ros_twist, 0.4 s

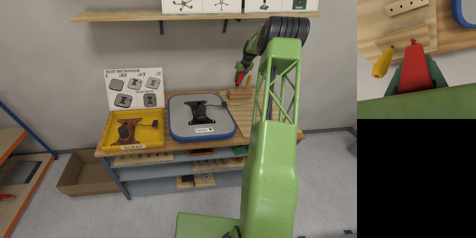R 1093 -145 980, 20 3 -98, -23 97 -2, 41. Base. Camera 22 204 1534, 72 8 -69, 11 -99 0

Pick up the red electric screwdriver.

twist: {linear: {x: -0.002, y: 0.001, z: 0.112}, angular: {x: 0.00, y: 0.00, z: 0.00}}
gripper: {position: 0.032}
cmd_vel: {linear: {x: 0.000, y: 0.000}, angular: {z: 0.000}}
